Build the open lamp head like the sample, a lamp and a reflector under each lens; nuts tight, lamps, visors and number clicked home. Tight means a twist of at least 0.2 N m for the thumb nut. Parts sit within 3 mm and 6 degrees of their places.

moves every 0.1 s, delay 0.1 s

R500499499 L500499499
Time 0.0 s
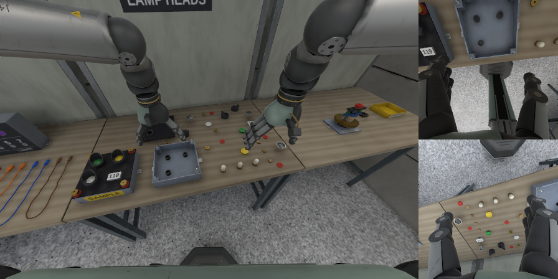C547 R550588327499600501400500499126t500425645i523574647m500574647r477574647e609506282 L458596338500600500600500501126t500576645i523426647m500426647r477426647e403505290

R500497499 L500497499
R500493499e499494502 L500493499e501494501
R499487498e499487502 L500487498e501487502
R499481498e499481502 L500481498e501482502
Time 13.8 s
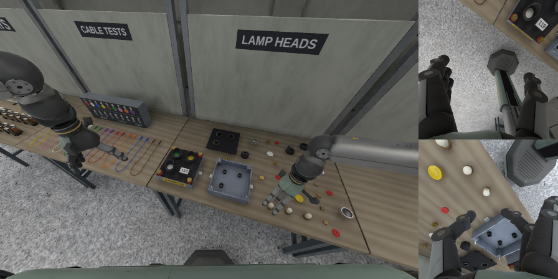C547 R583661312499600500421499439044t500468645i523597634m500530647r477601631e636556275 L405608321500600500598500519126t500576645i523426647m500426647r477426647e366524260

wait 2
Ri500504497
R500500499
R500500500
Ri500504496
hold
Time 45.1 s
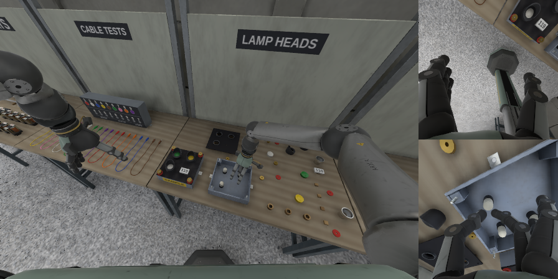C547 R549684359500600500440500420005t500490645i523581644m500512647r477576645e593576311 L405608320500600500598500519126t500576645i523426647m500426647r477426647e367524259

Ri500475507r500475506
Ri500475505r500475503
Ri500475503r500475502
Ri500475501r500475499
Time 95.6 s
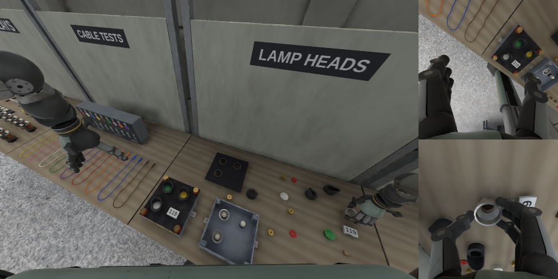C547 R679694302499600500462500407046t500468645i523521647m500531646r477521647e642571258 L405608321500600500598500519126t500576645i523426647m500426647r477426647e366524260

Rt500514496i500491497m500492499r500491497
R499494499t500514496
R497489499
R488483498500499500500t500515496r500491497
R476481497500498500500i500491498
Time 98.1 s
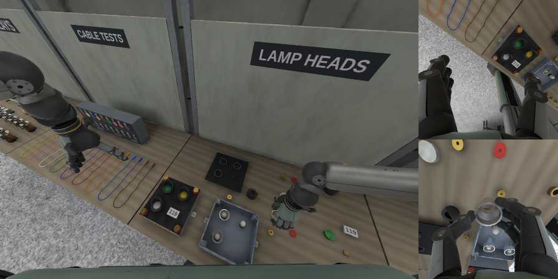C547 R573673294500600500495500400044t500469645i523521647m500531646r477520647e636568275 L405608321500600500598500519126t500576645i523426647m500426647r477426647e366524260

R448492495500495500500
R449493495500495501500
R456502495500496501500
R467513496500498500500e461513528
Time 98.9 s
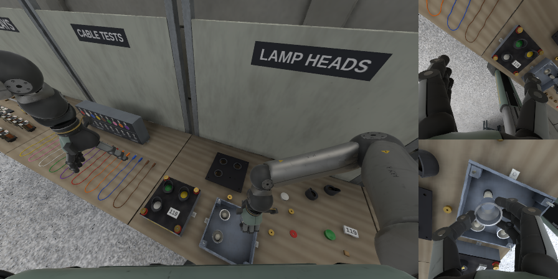C547 R541678292500600500504500400044t500469645i523521647m500531646r477520647e608578304 L405608321500600500598500519126t500576645i523426647m500426647r477426647e367524259

hold
hold
R501501499
R502504499
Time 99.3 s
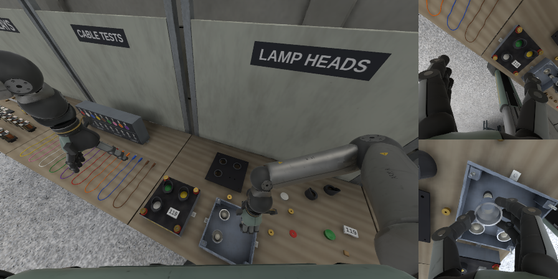C547 R541678292499600500505500400044t500469645i523521647m500531646r477520647e607578304 L405607321500600500598500519126t500576645i523426647m500426647r477426647e367524260

R502509499
R502514499
R501517498
R500518498
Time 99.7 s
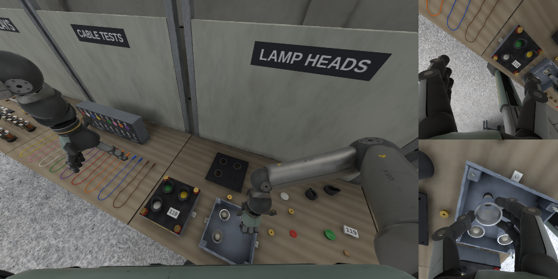C547 R542682292500600500505500400044t500469645i523521647m500531646r477520647e608580303 L405608321500600500598500519126t500576645i523426647m500426647r477426647e367524260

R500518499
R500517499
R500513499
R501509499
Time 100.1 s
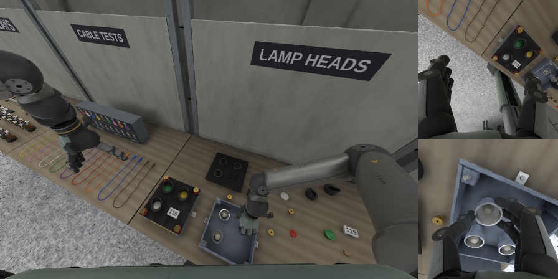C547 R541691292500600500504500400044t500469645i523521647m500531646r477520647e607586301 L405608321500600500598500519126t500576645i523426647m500426647r477426647e367524260

hold
hold
Rt500512497i500493498m500494499r500493498
Rt500504499i500498499m500498499r500498499
Rt500499500i500501500m500501500r500501500
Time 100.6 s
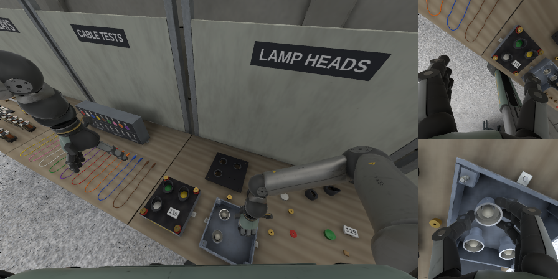C547 R541693292500600500505500400044t500469645i523520647m500530646r477520647e607587301 L405608321500600500598500519126t500576645i523426647m500426647r477426647e367524260

hold
Ri500501500m500501500r500501500
Rt500499500i500501500m500501500r500501500
Rt500498500i500503500m500503500r500503500
R500498499t500493500i500510500m500507500r500510500
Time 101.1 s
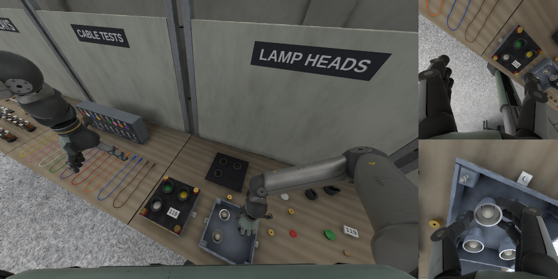C547 R542693292500600500505500400049t500466645i523523647m500533646r477522647e607587301 L405608321500600500598500519126t500576645i523426647m500426647r477426647e367524260

R501491499t500489500i500516500m500510500r500515500
R500484499500502500500t500491500i500515500r500515500
R495481497500513500500t500496500i500509500m500504500
R489481495500525500500e489494509
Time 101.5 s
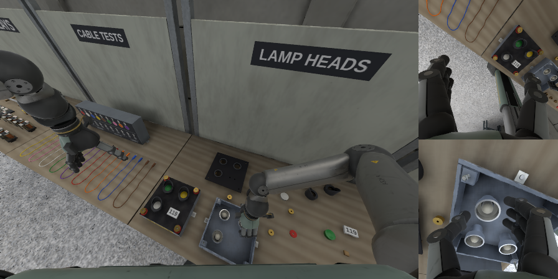C547 R541688291500600500501500400066t500458645i523537647m500541646r477536647e607585301 L405607321500600500598500519126t500576645i523426647m500426647r477426647e367524260

R485485493500536500500t500502500m500499500
R482488492500543499500m500498500e480501512
R480490492500546499500e473496517
R481490492500546500500e471489518
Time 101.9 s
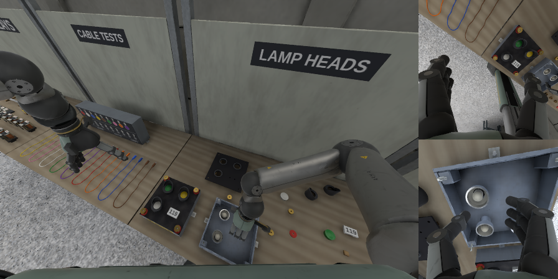C547 R534683289500600500448500415064t500458645i523539647m500541646r477539647e601585305 L405608321500600500598500519126t500576645i523426647m500426647r477426647e367524260

R483491492500544500500e473489516
R485493493499537500500e480495510
R491501495500523500500
R497509497500511500500
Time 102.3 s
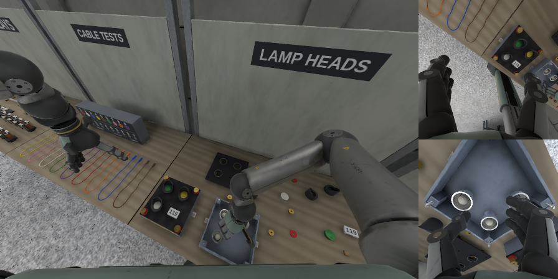C547 R526680286500600500408500460063t500459645i523539647m500540646r477539647e589582312 L405608321500600500598500519126t500576645i523426647m500426647r477426647e367524260

R500508498500504500500
R501502499
hold
hold
Ri500501500r500501500
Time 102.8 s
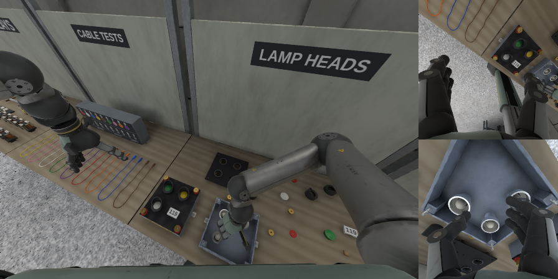C547 R526682286500600500407500464063t500459645i523539647m500540646r477539647e588584312 L405608321500600500598500519126t500576645i523426647m500426647r477426647e367524260

Rt500495502i500510501m500504502r500509501
Rt500484503i500526501m500516503r500526501
Rt500473502i500543495m500527502r500543495
Rt500471499i500546487m500528499r500547487
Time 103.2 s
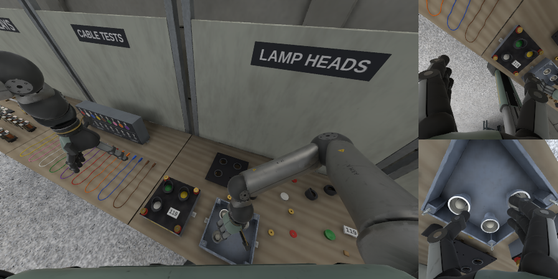C547 R526682286500600500407500464073t500454647i523549648m500545648r477548648e589584312 L405608321500600500598500519126t500576645i523426647m500426647r477426647e367524260

Rt500479497i500534485m500520497r500535485
Rt500488497r500518489
Ri500511492r500512491
Ri500507495
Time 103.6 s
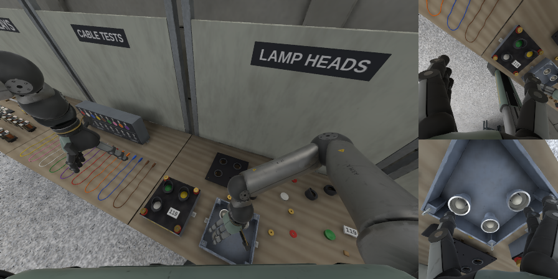C547 R526682286500600500407500464126t500427646i523595635m500573647r477596634e589584312 L405608321500600500598500519126t500576645i523426647m500426647r477426647e367524260

R501498500t500500499i500506495m500499500
R502487506t500505500m500495500e501485504
R502477515e501468508
R503484531t500504501i500501500m500494502e507469505
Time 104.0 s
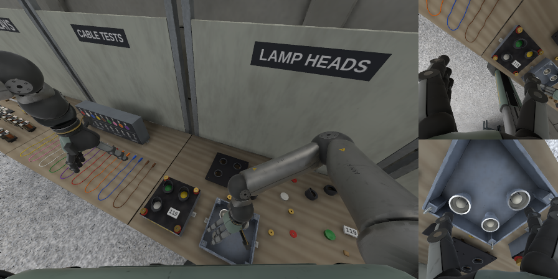C547 R526678288500600500407500463125t500428645i523602629m500571647r477602629e589577313 L405608321500600500598500519126t500576645i523426647m500426647r477426647e367524260

R504498546t500515504i500497503m500476505r500497502e512483499
R505505554t500501500i500500501m500498500r500500499e512492497
R505506556t500509502i500497503m500486502r500497502
R505507556t500494497i500501499m500512496r500502498
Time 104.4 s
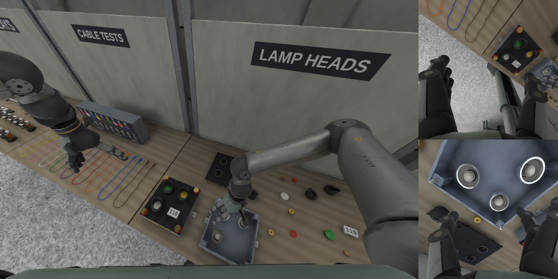C547 R528677308500600500407500464106t500435647i523602630m500558650r477601630e593572313 L405608321500600500598500519126t500576645i523426647m500426647r477426647e367524260

R504507554r500501499
R504507554t500494498i500502498r500502499
R504507555i500503497
R504507554
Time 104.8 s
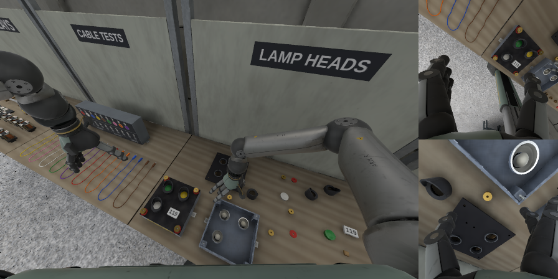C547 R529680332500600499407499463119t500431645i523600631m500567647r477603629e590572314 L405608321500600500598500519126t500576645i523426647m500426647r477426647e367524259

R505506554
R505506555
R505507553
R504510542
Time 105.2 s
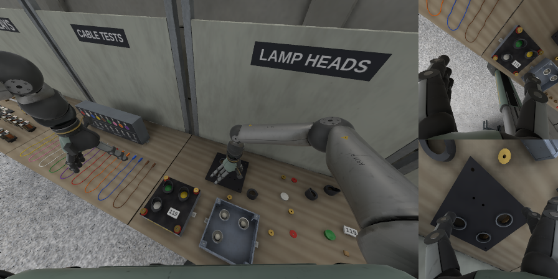C547 R531683353499600499407499463120t500430645i523600631m500568647r477603629e582573316 L405608321500600500598500519126t500576645i523426647m500426647r477426647e367524259

R503512528
R502515513
R502515504
R502510499
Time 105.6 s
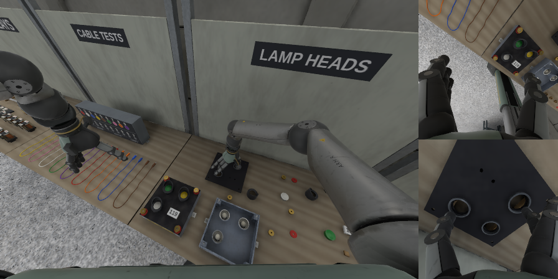C547 R532689367499600499407499463121t500430645i523600631m500568647r477602629e572578317 L405608320500600500598500519126t500576645i523426647m500426647r477426647e367524259

R501503498
hold
hold
hold
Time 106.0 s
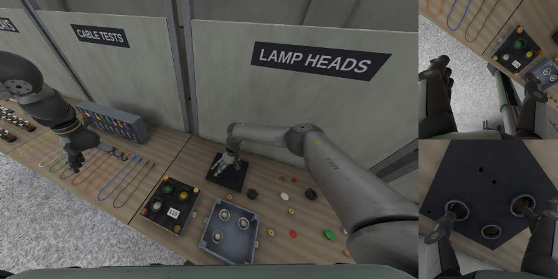C547 R532691367499600500407499463121t500430645i523600631m500568647r477602629e571579317 L405608320500600500598500519126t500576645i523426647m500426647r477426647e367524259

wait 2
R502499498
hold
R502499499
hold
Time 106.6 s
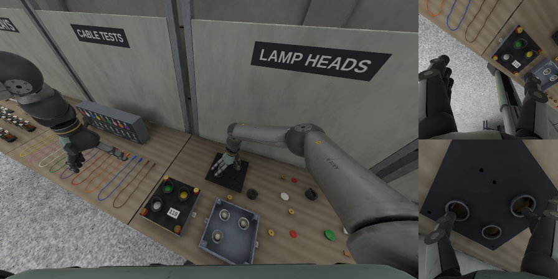C547 R532691367499600500407500463121t500430645i523600631m500568647r477602629e571579317 L405608320500600500598500519126t500576645i523426647m500426647r477426647e367524259

hold
R499502499t500504500i500502498m500496500
R498506499t500506500m500495500
R499511498m500495500
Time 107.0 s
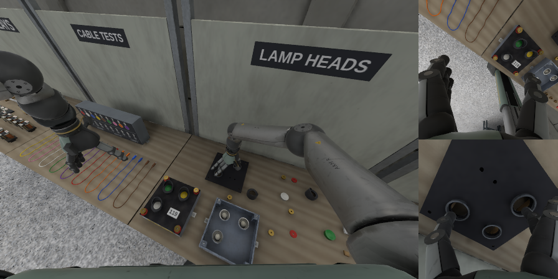C547 R532692367499600500407499463117t500432645i523600632m500566647r477602629e570580317 L405608320500600500598500519126t500576645i523426647m500426647r477426647e367524259

R500514499m500495500
R500512499t500502500m500495500
R500507499m500495500
R501503498t500503500m500495500
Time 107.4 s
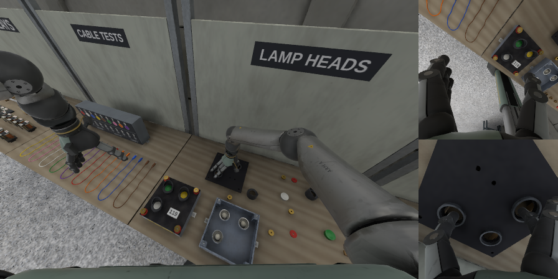C547 R531697367500600500407500463107t500436645i523600632m500561647r477602629e567584316 L405608320500600500598500519126t500576645i523426647m500426647r477426647e367524259

Rt500503500m500495500
Rt500504499m500495500
Rm500495500
Rt500503500m500495500
Rt500504500m500495500
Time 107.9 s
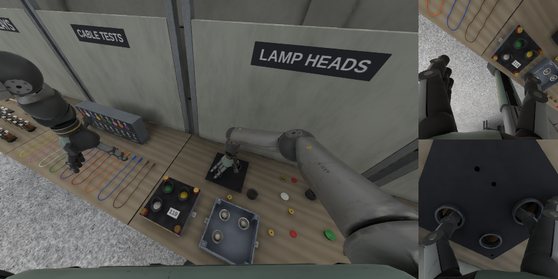C547 R531698367500600500407500463095t500441645i523600632m500553646r477602629e567584316 L405608320500600500598500519126t500576645i523426647m500426647r477426647e367524259

Rt500504500m500500501
R502499499t500505500m500501500
Rt500504500
Rt500504500
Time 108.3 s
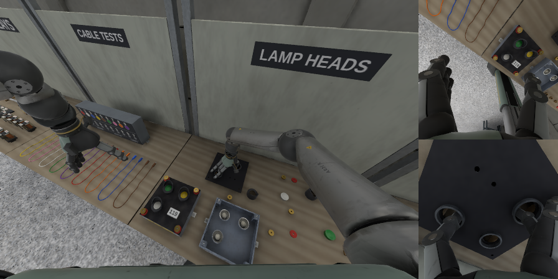C547 R531698367500600500407500463092t500444645i523600632m500554647r477602629e567584316 L405608321500600500598500519126t500576645i523426647m500426647r477426647e367524259

Rm500494500
Rt500520500i500501499m500466497r500498502
R500495499t500537495i500498502m500443486r500495504
R501490499t500545491i500495504m500434477r500492506
R501480499t500546490i500494505m500437477r500493505e504485504
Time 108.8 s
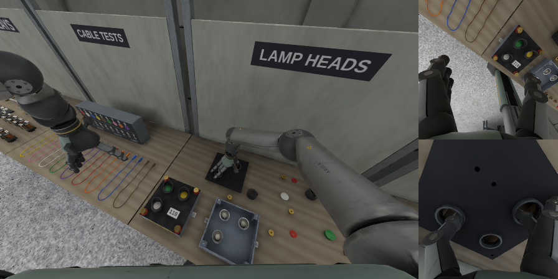C547 R531698367500600500407500463085t500447645i523598633m500550647r477601631e567584316 L405608320500600500598500519126t500576645i523426647m500426647r477426647e367524259

R502469497t500549488i500494505m500437475r500494505
R501464487i500494504r500493505
R500467473t500548489
R499478462t500547489r500493505
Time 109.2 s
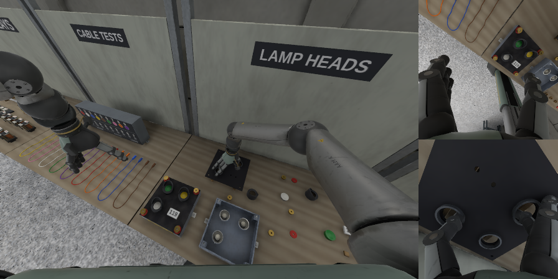C547 R531688365499600500407500464083t500447645i523593637m500548647r477595636e574576317 L405608320500600500598500519126t500576645i523426647m500426647r477426647e367524258

R498486456
R498491455
R498491456e516497496
R498492454r500496503e514497496
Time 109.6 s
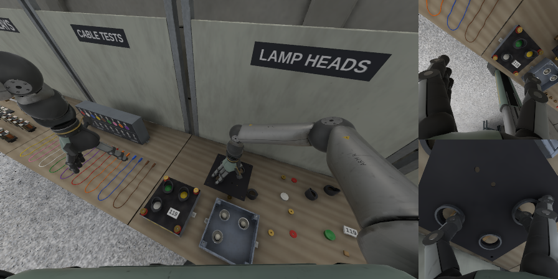C547 R530681348500600501407500464083t500447645i523591639m500548647r477593637e585573315 L405608320500600500598500519126t500576645i523426647m500426647r477426647e367525259

R498492455e512499496
R498492454e510501496
R499491454e507500497
R499491454e505502497
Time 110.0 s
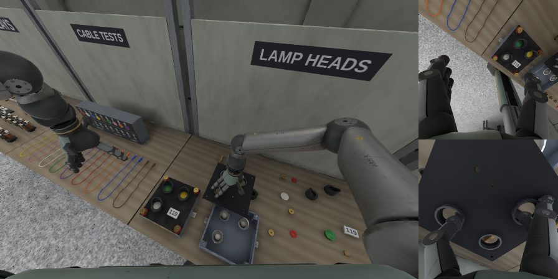C547 R529679329500600501407500464083t500447645i523591639m500548647r477593637e592572313 L405608320500600500598500519126t500576645i523426647m500426647r477426647e367524259

R498492454e504502498
R498492455e500503499
R498491455e497504500
R498491455e494505501
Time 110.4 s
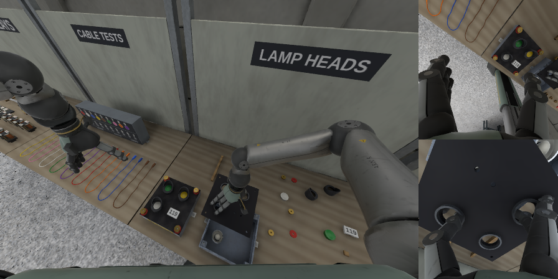C547 R527676307500600501407500464083t500447645i523591639m500548647r477593637e593574312 L405608321500600500598500519126t500576645i523426647m500426647r477426647e367524259

R499492455e491505502
R499498458e489507503
R499505464e484506504
R500513477e488509502
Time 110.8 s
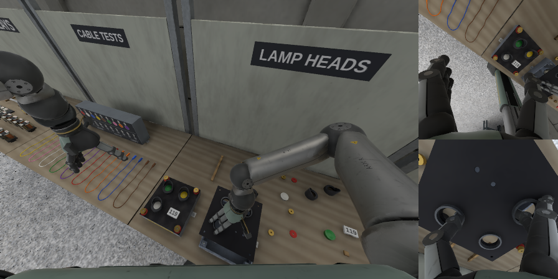C547 R526675289500600500407500464083t500447645i523591639m500548647r477593637e588577314 L405608321500600500598500519126t500576645i523426647m500426647r477426647e367524259

R500518491e496512498
R501514498e500509497
Re501502499
hold
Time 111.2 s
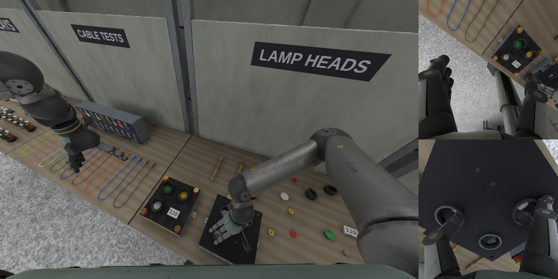C547 R526682285500600500407500464083t500447645i523591639m500548647r477593637e587581313 L405608321500600500598500519126t500576645i523426647m500426647r477426647e367524260

hold
R500500498
R500502499
R500501499
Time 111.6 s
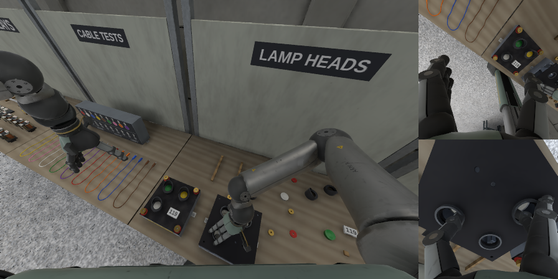C547 R526682285500600500407500464083t500447645i523591639m500548647r477593637e587581313 L405608321500600500598500519126t500576645i523426647m500426647r477426647e367524259

hold
R501498499
R501498499
hold
hold
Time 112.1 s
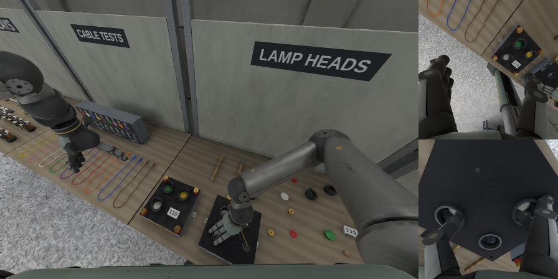C547 R526683285500600500407500463083t500447645i523591639m500548647r477593637e587582313 L405608321500600500598500519126t500576645i523426647m500426647r477426647e367524259

R501498499
R501499499500499500500
R501501499
R501503499
R501507499
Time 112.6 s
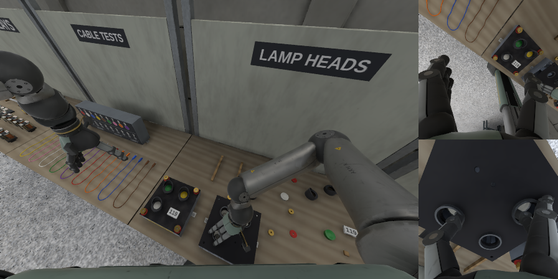C547 R526684285500600500407500463083t500447645i523591639m500548647r477593637e587582313 L405608321500600500598500519126t500576645i523426647m500426647r477426647e367524259

R501511498
R501511498
R501508499
R501504499
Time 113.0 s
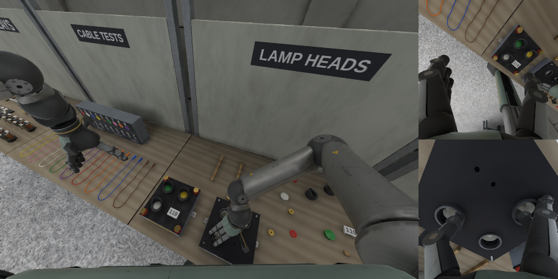C547 R526690285500600500407500463083t500447645i523591639m500548647r477592638e587586311 L405608321500600500598500519126t500576645i523426647m500426647r477426647e367524259

hold
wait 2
R501501499t500525498i500499501m500464494r500499501
Rt500499500i500501500m500500501r500501500
Rm500501500
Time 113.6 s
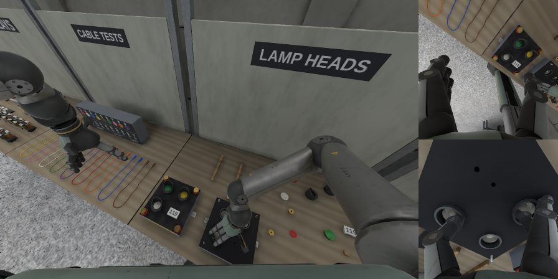C547 R526690285500600500407500463084t500447644i523591638m500548647r477592638e587586311 L405608321500600500598500519126t500576645i523426647m500426647r477426647e367524260

Ri500499500
Rt500501500m500499500r500499501
Rt500500501m500499500r500498502
Rt500496500i500501499m500503500r500499501
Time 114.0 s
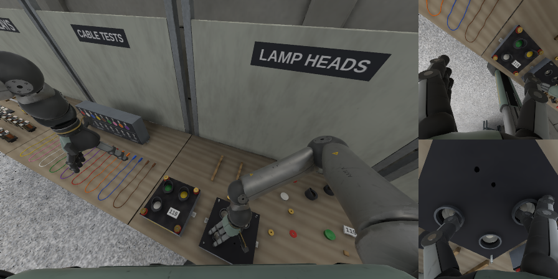C547 R526690285499600500407499463089t500444644i523591639m500551647r477593637e587586311 L405608321500600500598500519126t500576645i523426647m500426647r477426647e367524260

Rt500493500i500509493m500508500r500503497
Rt500490500i500508494m500513500r500507495
Rt500486499i500512490m500513499
Rt500484498i500508493m500516498
Rt500488498i500504496m500518497
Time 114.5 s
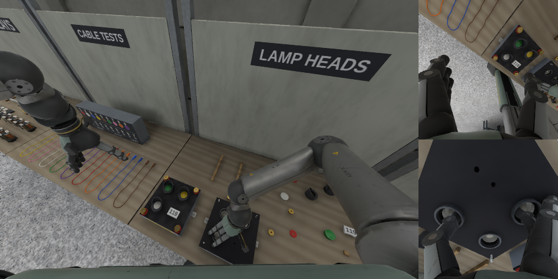C547 R526690285500600500407500463099t500439645i523597634m500555648r477595636e587586311 L405608321500600500598500519126t500576645i523426647m500426647r477426647e367524260

Rt500498500i500504496m500519497r500504497
Rt500503501m500520496r500504497
Ri500507494m500521495r500504496
Rm500522494r500504497
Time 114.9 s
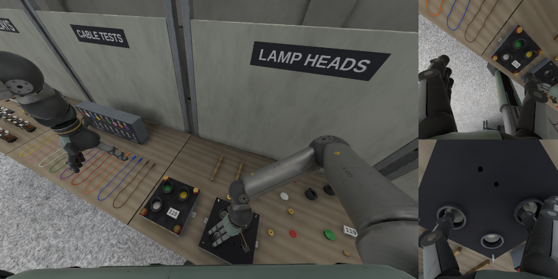C547 R526690285499600500407499463111t500430644i523598634m500559649r477599632e588586311 L405608321500600500598500519126t500576645i523426647m500426647r477426647e366524259

Ri500504496m500523493r500504496
Ri500501499m500525492r500504496
Rm500526491r500502498
Rt500501500m500527490
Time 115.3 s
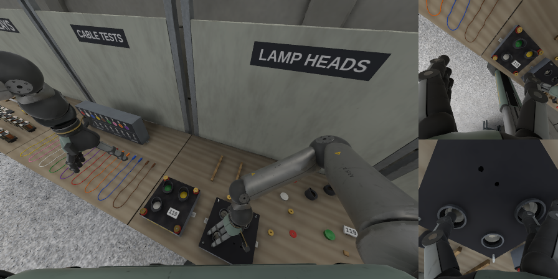C547 R526690285499600500407499463110t500431645i523602629m500559649r477602629e588586311 L405608321500600500598500519126t500576645i523426647m500426647r477426647e366524259

R496499497m500529489
R496494497m500530488
R497489497m500522490
R499486499m500490503
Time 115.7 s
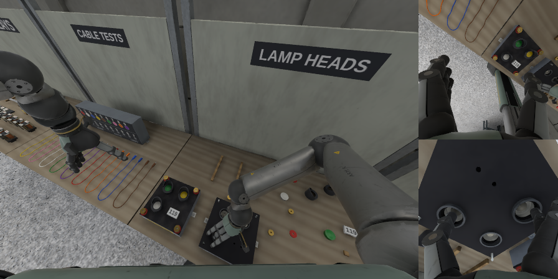C547 R526687285500600500407500463126t500433645i523603629m500584640r477603629e588585312 L405608321500600500598500519126t500576645i523426647m500426647r477426647e367524259

R500478499m500484506e498484506
R502467500m500483506e498476507
R502462499m500490503e498472507
R502464499e494464508
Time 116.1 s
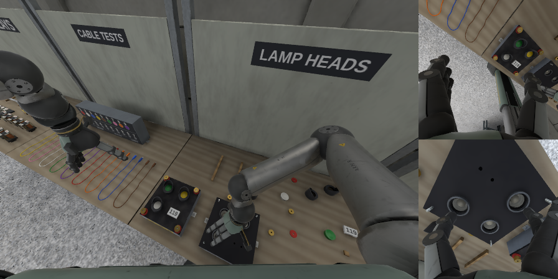C547 R526675285499600500407500463118t500432644i523603629m500568646r477603629e587576314 L405608321500600500598500519126t500576645i523426647m500426647r477426647e367524260

R502474499m500498501e494467507
R501487499e496482503
Re498496500
hold
